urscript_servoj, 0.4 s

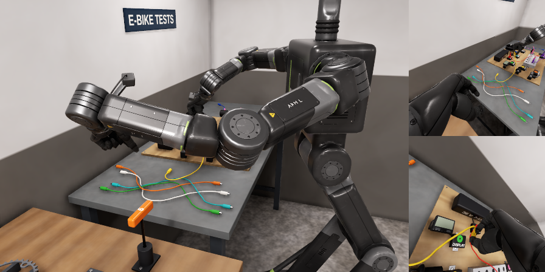R joints 79 67 -96 122 42 -95 96, 403 -367 986, -12 -16 -98, 76 -66 1, 0, tips 19 38 124, 16 59 125, 7 46 62, -10 43 56, -22 42 51. L joints 71 37 -46 53 106 -93 -23, 542 231 1114, -44 -37 -82, -65 76 0, 11, tips 15 -29 125, 15 -66 126, 6 -44 74, -10 -40 66, -21 -39 60. Torso joints 390. Base. Camera 321 979 1421, 4 -94 -35, -100 -3 -2
servoj([1.3809, 1.1613, -1.6697, 2.1251, 0.7288, -1.6545, 1.6737]) # right
rq_move(255) # right
set_thumb([0.019, 0.038, 0.124]) # right
set_index([0.016, 0.059, 0.125]) # right
set_middle([0.007, 0.046, 0.062]) # right
set_ring([-0.010, 0.043, 0.056]) # right
set_little([-0.022, 0.042, 0.051]) # right
servoj([1.2449, 0.6371, -0.7999, 0.9285, 1.8466, -1.6252, -0.4061]) # left
rq_move(225) # left
set_thumb([0.015, -0.029, 0.125]) # left
set_index([0.015, -0.066, 0.126]) # left
set_middle([0.006, -0.044, 0.074]) # left
set_ring([-0.010, -0.040, 0.066]) # left
set_little([-0.021, -0.039, 0.060]) # left
set_torso([0.390])
set_base([0.000, 0.000, 0.0000])

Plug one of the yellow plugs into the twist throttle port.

servoj([1.2808, 1.6545, -1.6642, 2.3504, 0.6149, -0.9911, 1.6869]) # right
rq_move(254) # right
set_thumb([0.018, 0.065, 0.111]) # right
set_index([0.022, 0.030, 0.111]) # right
set_ring([-0.010, 0.043, 0.055]) # right
set_little([-0.021, 0.041, 0.051]) # right
servoj([1.2466, 0.6347, -0.8010, 0.9232, 1.8453, -1.6257, -0.4087]) # left
set_little([-0.021, -0.039, 0.059]) # left
set_base([0.000, 0.000, 0.0001])
